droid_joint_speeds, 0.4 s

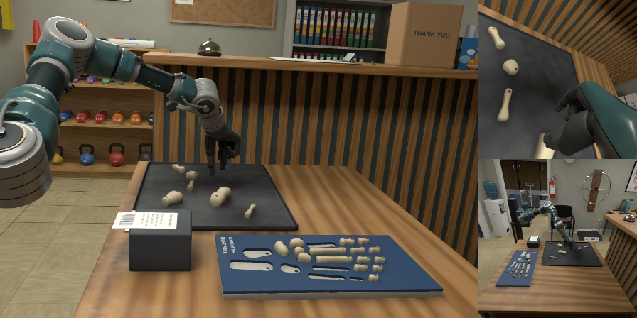R joints 118 -2 116 87 -90 -44 -59, 568 -503 79, -3 -3 -100, 85 -52 -2, 24, tips 15 19 125, 15 74 125, 6 43 74, -10 40 66, -21 39 60. Torso joints 503. Base. Camera -593 -414 413, 96 -12 -26, -11 -99 6

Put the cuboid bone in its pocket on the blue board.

[-0.15, -0.02, 0.32, -0.81, -1.09, 0.26, 1.68, 0.75, 0.000, 0.000, 0.000, 0.000, 0.000, 0.000, 0.000, 0.000, 0.000, 0.000, 0.000, 0.000, 0.000, 0.000, 0.000, -0.001, 0.000, 0.000, 0.000]
